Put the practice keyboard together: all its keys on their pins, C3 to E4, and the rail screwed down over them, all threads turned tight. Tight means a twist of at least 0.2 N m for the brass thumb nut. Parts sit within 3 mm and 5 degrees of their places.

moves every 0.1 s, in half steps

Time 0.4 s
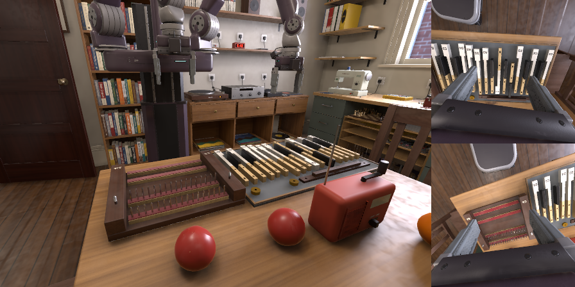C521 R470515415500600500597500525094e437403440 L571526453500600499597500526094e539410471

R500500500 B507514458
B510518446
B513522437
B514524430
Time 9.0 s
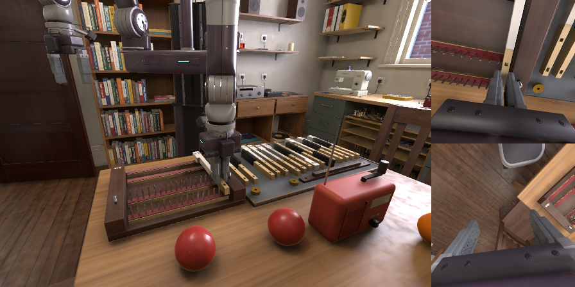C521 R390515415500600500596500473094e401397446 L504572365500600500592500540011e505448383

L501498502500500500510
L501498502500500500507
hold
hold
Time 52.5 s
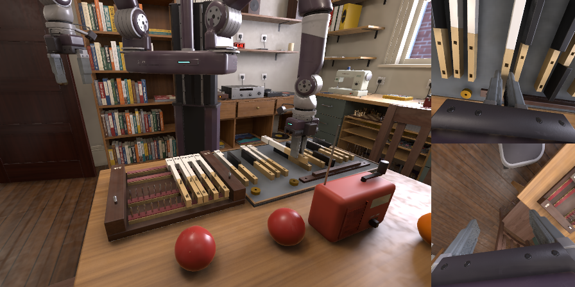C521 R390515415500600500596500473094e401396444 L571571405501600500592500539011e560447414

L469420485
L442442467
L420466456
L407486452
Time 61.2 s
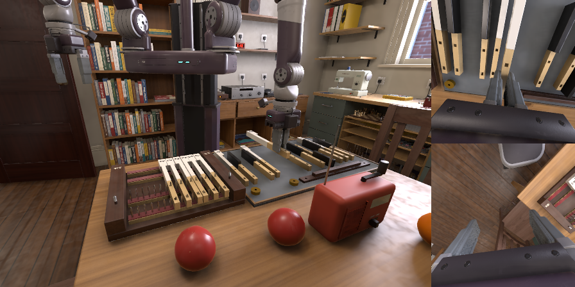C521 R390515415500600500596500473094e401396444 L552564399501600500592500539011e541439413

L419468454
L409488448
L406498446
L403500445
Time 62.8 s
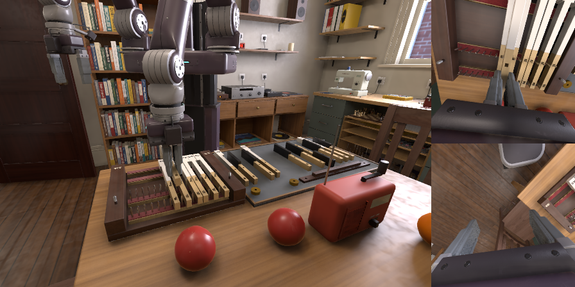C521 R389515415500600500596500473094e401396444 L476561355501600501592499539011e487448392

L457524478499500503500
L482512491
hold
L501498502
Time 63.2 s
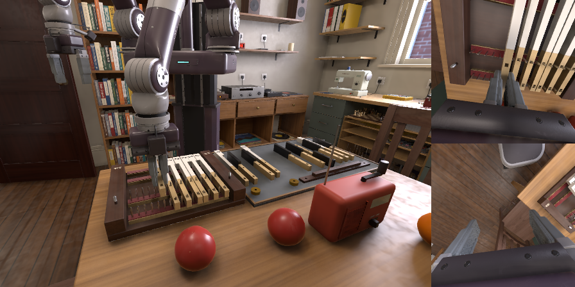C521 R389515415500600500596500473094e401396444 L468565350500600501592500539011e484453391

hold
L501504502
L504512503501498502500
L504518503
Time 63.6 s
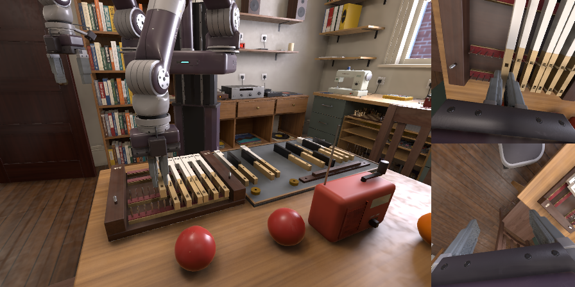C521 R389515415500600500596500473094e401396444 L468566350499600501592501539011e484455391

L504520503
L501522502
L501524502
L501526502
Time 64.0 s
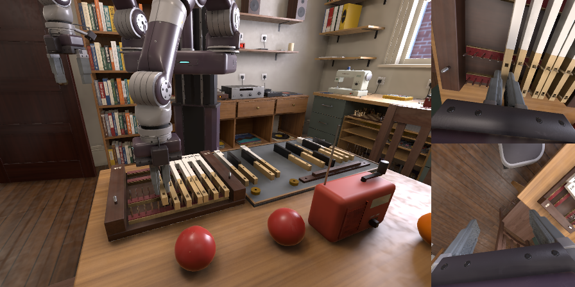C521 R389515415500600500596500473094e401396444 L469570351499600501592501540011e484459390

L501528502
L501524502
hold
hold
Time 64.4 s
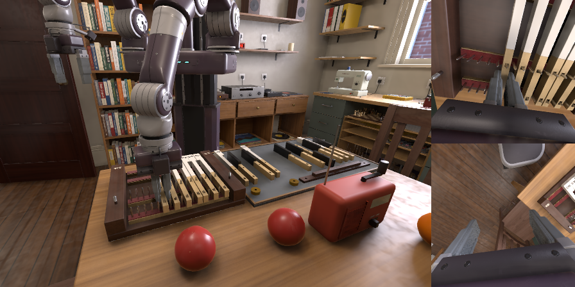C521 R389515415500600500596500473094e401396444 L469576350499600501592501540011e484463389

hold
L501500502500500500510
L501500502500500500507
hold
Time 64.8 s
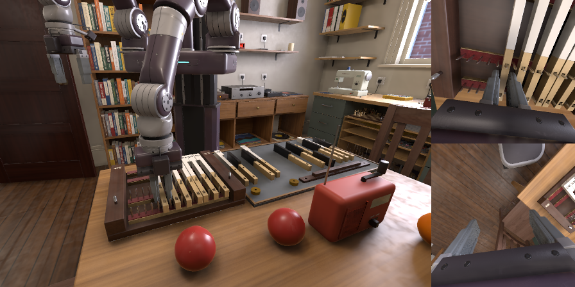C521 R389515415500600500596500473094e401396444 L469576350499600501592501540018e484464389

hold
L499494503
L501466502
L506438503499500498500
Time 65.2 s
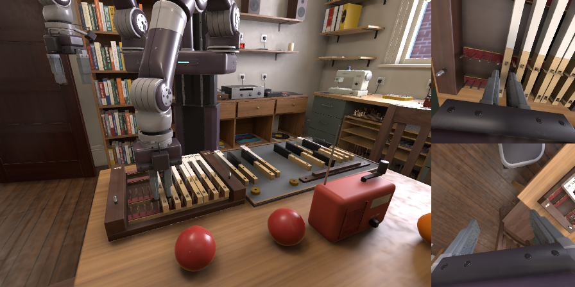C521 R389515415500600500596500473094e401396444 L469572350499600501592501540018e484461390

L525432514
L549442529499500498500
L573466541
L590486547
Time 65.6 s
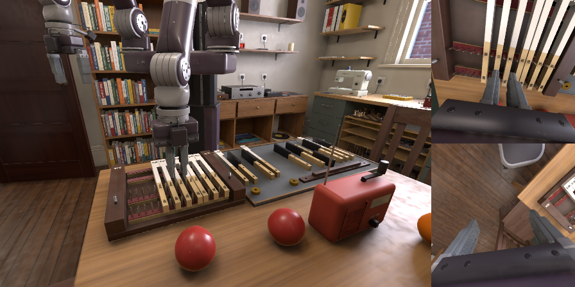C521 R389515415500600500596500473094e401396444 L480562357500600499592501540018e489447393

L597496551e559478514
L598498553e560484520
Re500500500 L598500553e560484516
L596498554
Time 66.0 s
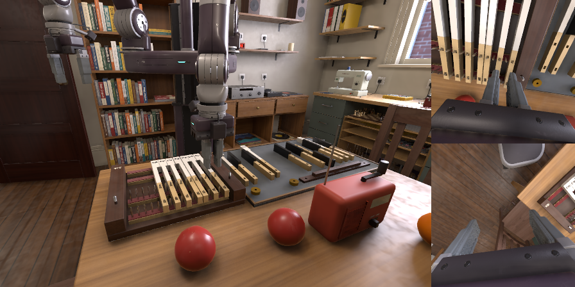C521 R390515415500600500596500473094e401396444 L501562367500600499592501540018e502442396

L596498554502500499500
L598498553
L597498551
L598498553
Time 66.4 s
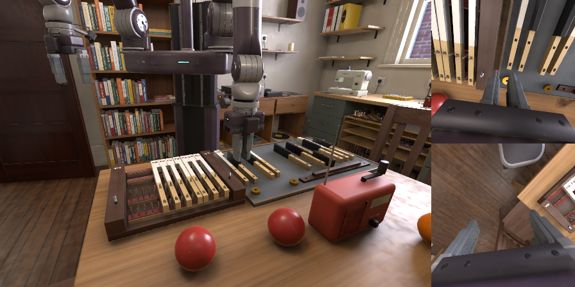C521 R390515415500600500596500473094e401396444 L522562378499600500592501540018e516439400

L598500553
L596500554
L596498554
L596498554
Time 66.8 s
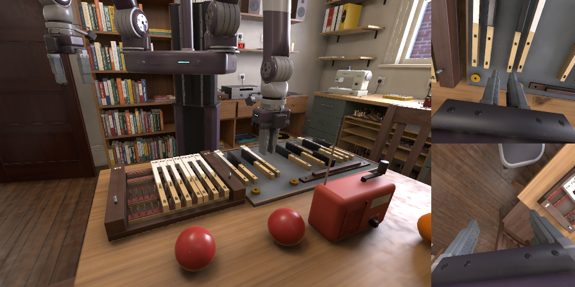C521 R390515415500600500596500473094e401396444 L542562388499600500592501540018e532438406

L598498553
Re500498500 L598498553e563506546
L598498553
L596498554
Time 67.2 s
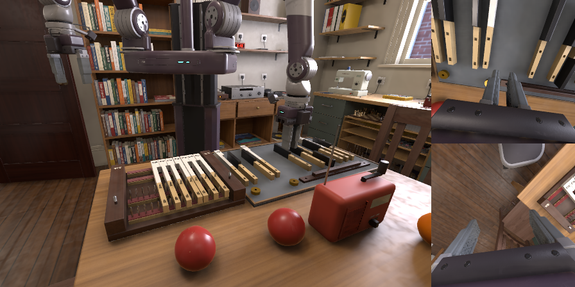C521 R390515415500600500596500473094e401396444 L560562397499600499592501540018e546439415

L598500553
L598498553
L599498554502500499500
L599498554
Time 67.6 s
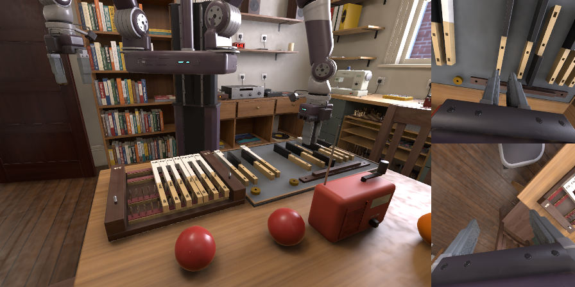C521 R390515415500600500596500473094e401396444 L583562409499600499592501540018e558441424

L596500554
L596498554
L598498553
L596500554
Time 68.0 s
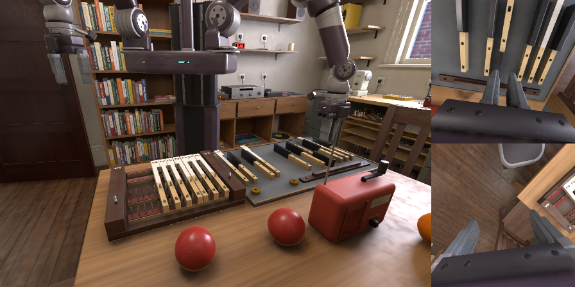C521 R390515415500600500596500473094e401396444 L604562420499600499592501539018e568446433

L591512552
L582528545
L557548531
L531558520
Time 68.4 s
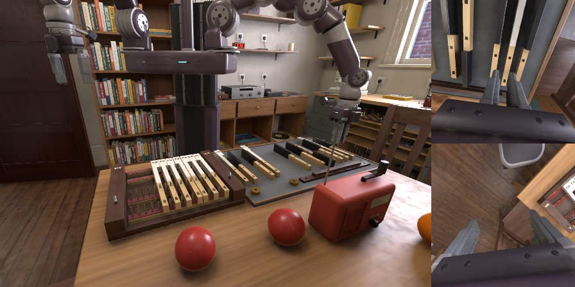C521 R390515415500600500596500473094e401396444 L619570427499600500592501539018e576458439

L512540510
L504514503
hold
hold
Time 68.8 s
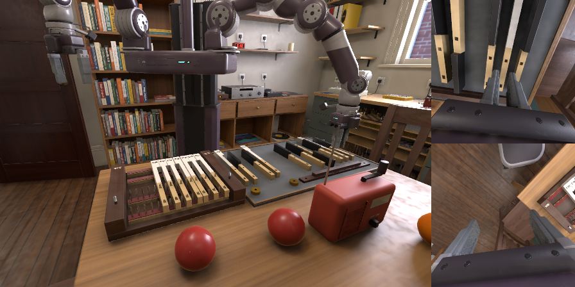C521 R390515415500600500596500473094e401396444 L620573428500600500592500539018e577463439

hold
hold
L501512497
L502524495
L503530496
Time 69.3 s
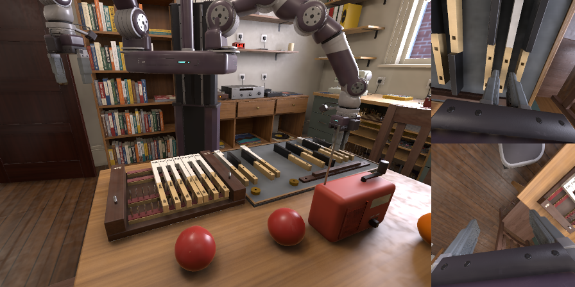C521 R390515415500600500596500473094e401396444 L620576427500600500592500539018e577466439

L500530500
L498518501
hold
hold
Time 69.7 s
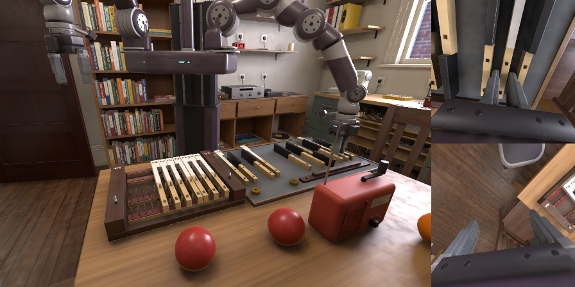C521 R390515415500600500596500473094e401396444 L621581427500600500592500539018e577471439

L498498501
L498498501500502500482
hold
hold
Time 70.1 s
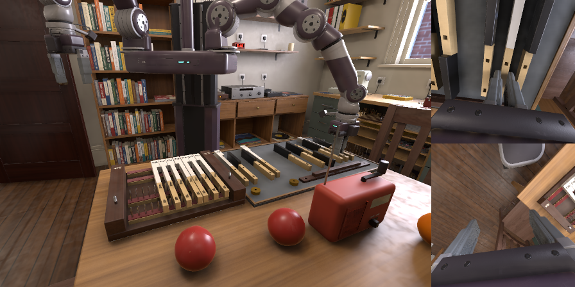C521 R390515415500600500596500473094e401396444 L620581427500600500592500539011e577471439

hold
L498492501
L501464502
L498434501
L491412496
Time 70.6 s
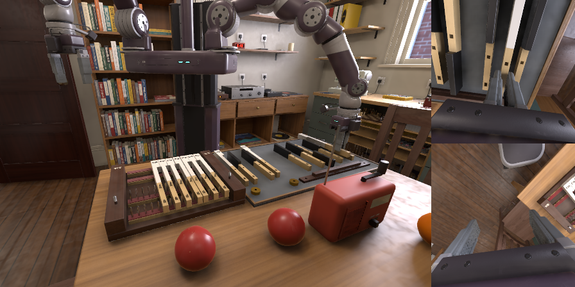C521 R390515415500600500596500473094e401396444 L621576427500600500592500539011e577464439

L477408490
L449428477
L421456462501500502500
L405478453
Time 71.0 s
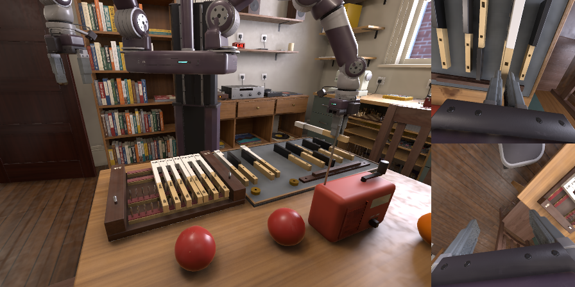C521 R390515415500600500596500473094e401396444 L611559422501600500592499539011e571447436

L401492450e454470463
L399498449e448478466
Re498500501 L397498450e451480463
L397498450
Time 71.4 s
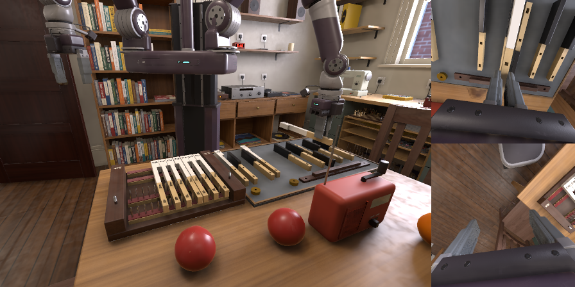C521 R390515415500600500596500473094e401396444 L590559412501600501592499539011e560440428

L397500450
L398500452
L398498452
L399498449
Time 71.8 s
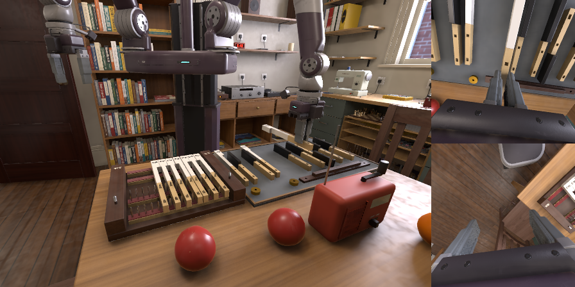C521 R390515415500600500596500473094e401396444 L569559401501600501592499539011e549437419

L399498449
L398500452
L398498452
L398498452
